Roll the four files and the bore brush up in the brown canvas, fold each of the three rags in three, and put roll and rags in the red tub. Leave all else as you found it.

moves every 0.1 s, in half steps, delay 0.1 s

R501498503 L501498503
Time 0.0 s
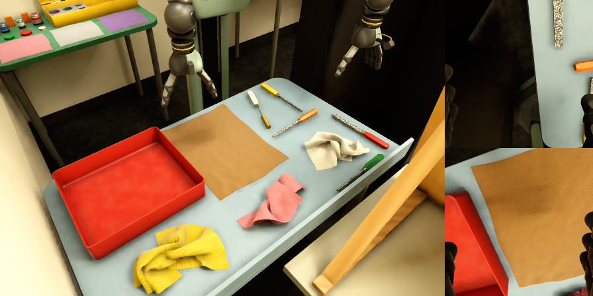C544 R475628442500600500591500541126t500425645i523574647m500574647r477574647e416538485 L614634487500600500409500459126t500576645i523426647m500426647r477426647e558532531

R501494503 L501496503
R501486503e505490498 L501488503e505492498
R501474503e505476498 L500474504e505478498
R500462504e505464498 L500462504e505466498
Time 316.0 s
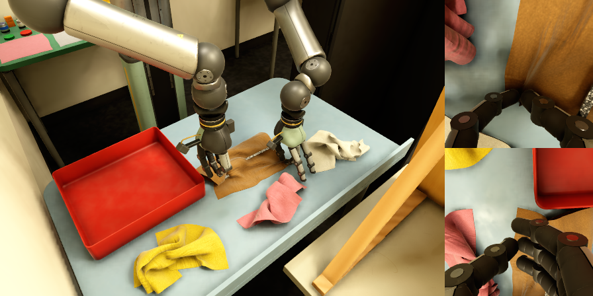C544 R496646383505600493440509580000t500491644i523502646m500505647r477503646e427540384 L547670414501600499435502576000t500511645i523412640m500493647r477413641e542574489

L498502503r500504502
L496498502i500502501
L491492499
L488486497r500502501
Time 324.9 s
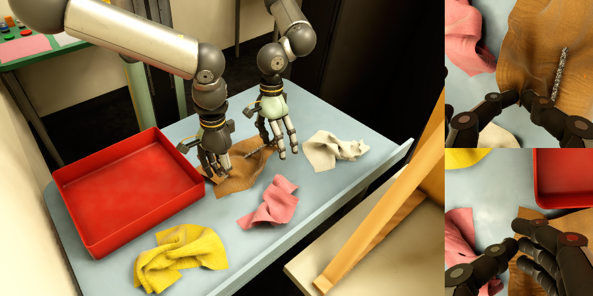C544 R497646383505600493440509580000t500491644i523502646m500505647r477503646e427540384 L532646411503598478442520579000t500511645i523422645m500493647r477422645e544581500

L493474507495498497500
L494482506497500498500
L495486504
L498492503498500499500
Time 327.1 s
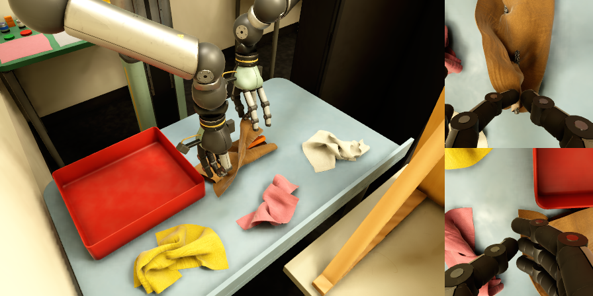C544 R497646383505600493440509580000t500491644i523502646m500505647r477503646e427540384 L514636428497598479441515580000t500511645i523422645m500493647r477422645e562564498

L469514525e509486494
L469514525502500504500e506488494
L470516523503500507500e500498500
L472520524
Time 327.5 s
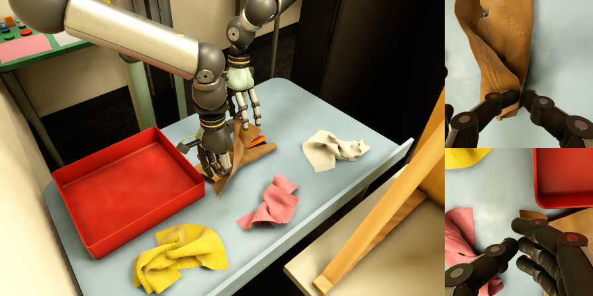C544 R497646383505600493440509580000t500491644i523502646m500505647r477503646e427540384 L507639433493598481441511580000t500511645i523422645m500493647r477422645e564561497

L471524526499502504500
L469530525499502504500
L470534523501500506500
L474534521e485528519
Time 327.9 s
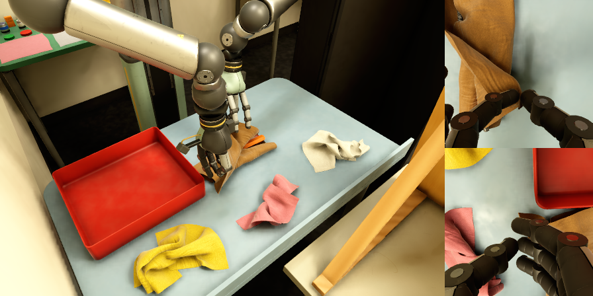C544 R497646383505600493440509580000t500491644i523502646m500505647r477503646e427540384 L501645438490598482442509581000t500511645i523422645m500493647r477422645e563564500

L477530521501500503500e485526519
L480522516
L489514509499502502500
L494506506
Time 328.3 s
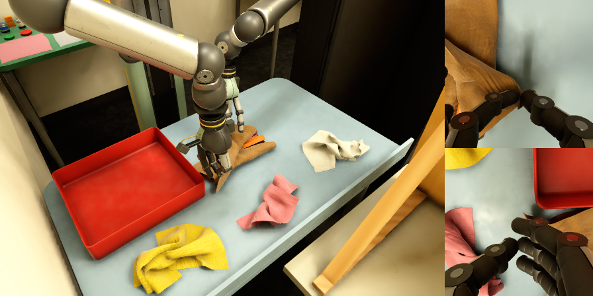C544 R497646383505600493440509580000t500491644i523502646m500505647r477503646e427540384 L496651441488598482442507581000t500511645i523422645m500493647r477422645e560569503

L498502503
hold
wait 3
Lt500494497i500494497m500510495r500493497
Lt500502499i500484491m500498498r500483491
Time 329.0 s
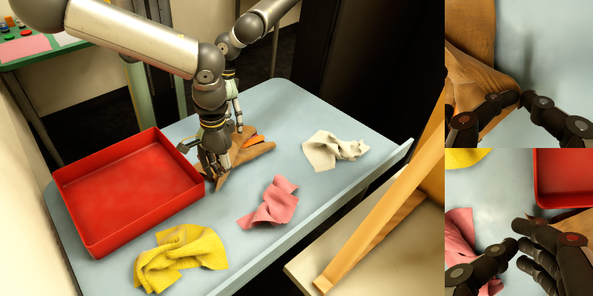C544 R497646383505600493440509580000t500491644i523502646m500505647r477503646e427540384 L496652442487598482442507581000t500511645i523422645m500493647r477422645e560570504

Lt500508500i500482489m500490500r500481489
Lt500509500i500483489m500489500r500485490
Li500488491r500491493
Lm500496500r500495495
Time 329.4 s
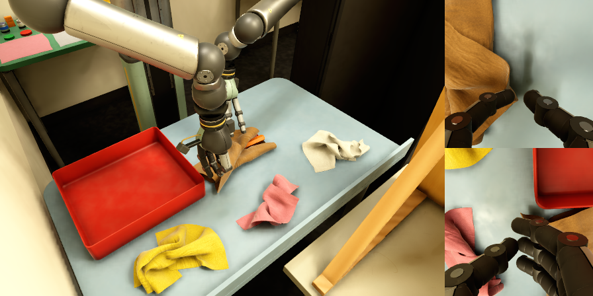C544 R497646383505600493440509580000t500491644i523502646m500505647r477503646e427540384 L496652442487598482442507581012t500516645i523404635m500486646r477404635e560570504

Lr500496496
Li500498498r500497497
Lr500498498
hold
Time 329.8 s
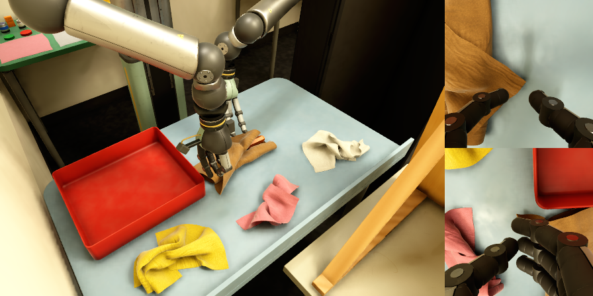C544 R497646383505600493440509580000t500491644i523502646m500505647r477503646e427540384 L496652442487598482442507581020t500520645i523400631m500482647r477401632e560570504

hold
hold
Lr500497498
L502490504t500504500m500496500
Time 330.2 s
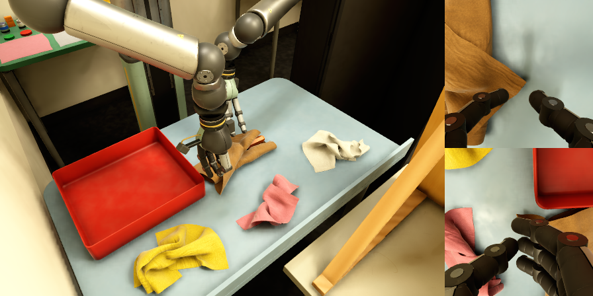C544 R497646383505600493440509580000t500491644i523502646m500505647r477503646e427540384 L496652442487598482442507581020t500520645i523399631m500482647r477402634e560570504

L506476506t500507500m500493500r500496496
L513464509t500510500m500490500r500497497
L518458512t500510500m500491500
L528462512500498500500t500507500
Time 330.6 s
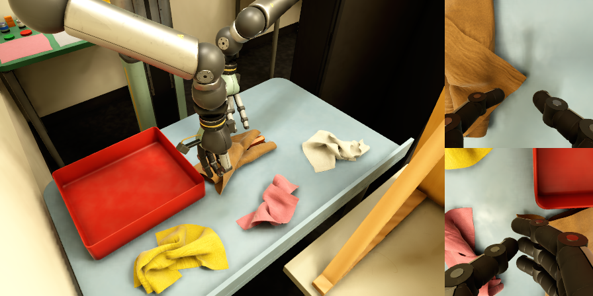C544 R497646383505600493440509580000t500491644i523502646m500505647r477503646e427540384 L498648443487598482442507581032t500525645i523399631m500476647r477399631e562568505

L539472509r500499499
L552480505499498502500
L565484500498496503500m500499500
L572488497499496504500
